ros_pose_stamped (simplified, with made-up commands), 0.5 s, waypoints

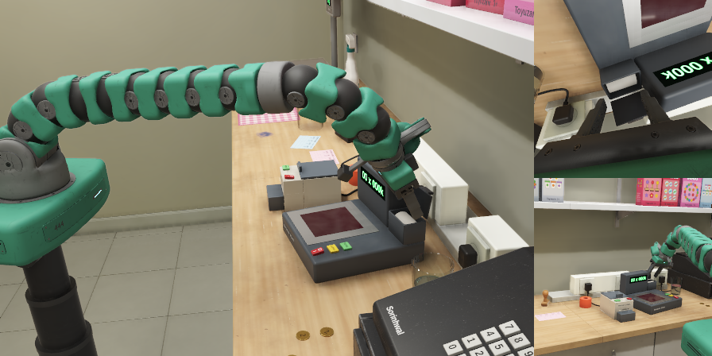R 867 26 131, 33 33 -88, -44 88 17, 60. Camera 846 -989 628, -23 89 -39, 97 22 -7
pose: {position: {x: 0.8673, y: 0.0262, z: 0.1313}, orientation: {x: -0.204, y: 0.949, z: 0.131, w: 0.202}}
gripper: {position: 0.0601}

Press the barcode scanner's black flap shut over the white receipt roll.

pose: {position: {x: 0.8724, y: 0.0311, z: 0.1763}, orientation: {x: -0.216, y: 0.949, z: 0.084, w: 0.214}}
gripper: {position: 0.0401}
